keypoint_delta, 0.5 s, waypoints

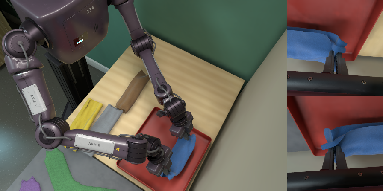R 118 1059 233, 38 90 -23, 53 0 85, 5. L 212 1061 383, 37 90 -23, 53 0 85, 5. Base. Camera 1957, 2 88 48, 100 -2 0

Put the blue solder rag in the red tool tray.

R502512497498499496502499504 L503512497502499505497499497 B500500500
